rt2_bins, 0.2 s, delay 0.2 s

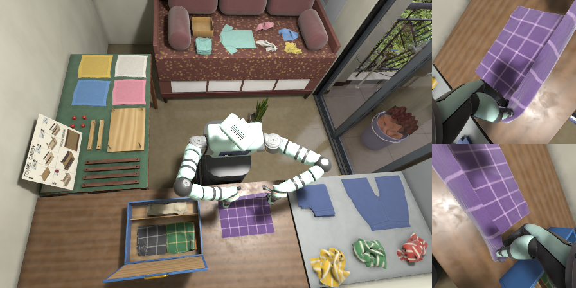R 368 -86 116, -56 -25 -79, 80 7 -59, 0, tips 14 41 104, 17 48 107, 3 36 105. L 368 213 115, -58 10 -81, -80 8 59, 0, tips 13 -34 104, 19 -40 105, 2 -39 106. Base. Camera 715 -296 1580, -44 13 -89, 10 99 9

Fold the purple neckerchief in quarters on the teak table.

0 146 129 129 130 132 128 255 128 128 128 128 128 128 128 128 128 146 129 128 128 132 128 255 128 128 128 128 128 128 128 128 128 128 128 128
